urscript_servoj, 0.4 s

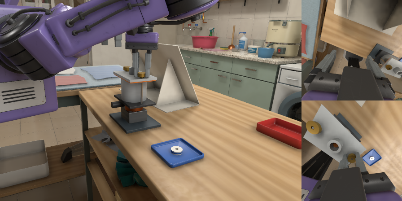R joints 127 55 71 124 -31 -108 59, 393 -176 192, 0 0 -100, 65 -76 0, 26. L joints 155 19 34 95 -4 -89 61, 490 145 259, 0 0 -100, 0 -100 0, 94. Torso joints 672. Base. Camera -65 -711 328, 65 70 -31, 74 -68 2
servoj([2.2153, 0.9617, 1.2458, 2.1585, -0.5497, -1.8907, 1.0286]) # right
rq_move(185) # right
servoj([2.6997, 0.3259, 0.5970, 1.6521, -0.0620, -1.5574, 1.0731]) # left
rq_move(0) # left
set_torso([0.672])
set_base([0.000, 0.000, 0.0000])

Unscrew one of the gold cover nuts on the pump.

servoj([2.0119, 0.9907, 1.4589, 2.1576, -0.5492, -2.0293, 0.0689]) # right
rq_move(255) # right
servoj([2.6983, 0.3239, 0.5976, 1.6502, -0.0611, -1.5582, 1.0738]) # left
set_base([0.000, 0.000, -0.0003])
